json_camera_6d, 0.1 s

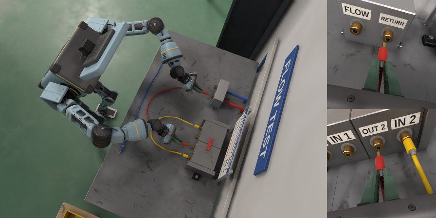R 100 198 1728, 74 51 44, -37 85 -36, 10. L 239 -121 1865, 74 51 44, -37 85 -37, 10. Base. Camera 1737, 5 -38 -93
{"right": {"position": [0.100, 0.198, 1.728], "rotation": [0.563, -0.104, -0.820, -0.374, 0.853, -0.365], "gripper": 0.010}, "left": {"position": [0.239, -0.121, 1.865], "rotation": [0.560, -0.113, -0.821, -0.369, 0.853, -0.369], "gripper": 0.010}, "base": [0.000, 0.000, 0.000]}

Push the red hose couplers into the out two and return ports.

{"right": {"position": [0.106, 0.201, 1.727], "rotation": [0.556, -0.109, -0.824, -0.374, 0.853, -0.365], "gripper": 0.000}, "left": {"position": [0.244, -0.115, 1.862], "rotation": [0.559, -0.113, -0.821, -0.369, 0.853, -0.369], "gripper": 0.000}, "base": [0.000, 0.000, 0.000]}
